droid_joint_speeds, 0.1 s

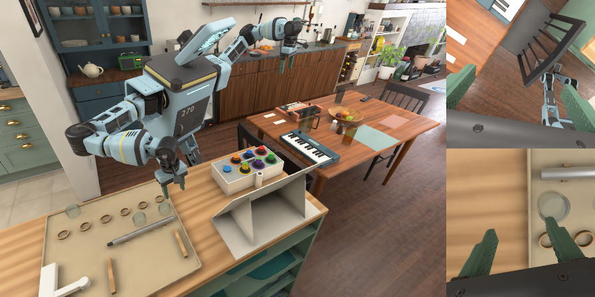R joints 94 84 -77 117 87 -89 47, 381 -434 95, 0 0 -100, -24 -97 0, 62. L joints 3 129 31 87 127 -100 16, 425 440 389, 0 0 -100, 0 -100 0, 110. Torso joints 464. Base. Camera 899 -831 756, -47 66 -58, 81 59 1

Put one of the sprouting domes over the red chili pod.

[-0.11, 0.31, 0.01, -0.26, 0.08, 0.15, -0.49, 0.44, -0.01, 0.00, 0.00, -0.01, 0.00, 0.00, 0.00, 0.00, 0.000, 0.000, 0.000, 0.00]
